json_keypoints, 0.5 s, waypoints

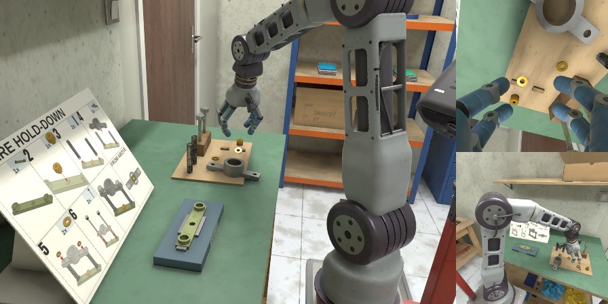R 646 -388 111, 13 -24 -96, 89 46 0, 50, tips 18 -33 147, 18 33 146, -18 33 146, -18 -33 147. Base. Camera 491 690 533, 15 -90 -42, -98 -18 3
{"arm": {"points": [631.1, -358.5, 226.6, 615.2, -403.9, 111.1, 677.8, -371.7, 111.3], "thumb": [18.4, -33.1, 146.8], "index": [18.4, 33.2, 146.3], "middle": [-18.4, 33.2, 146.3], "ring": [-18.4, -32.6, 146.9]}, "base": [0.0, 0.0, 0.000]}

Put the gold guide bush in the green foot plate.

{"arm": {"points": [634.2, -452.7, 187.3, 628.2, -505.7, 74.2, 685.5, -465.3, 74.0], "thumb": [18.4, -33.3, 146.8], "index": [18.4, 32.8, 146.5], "middle": [-18.4, 32.8, 146.5], "ring": [-18.4, -32.9, 146.5]}, "base": [0.1, -0.2, 0.000]}
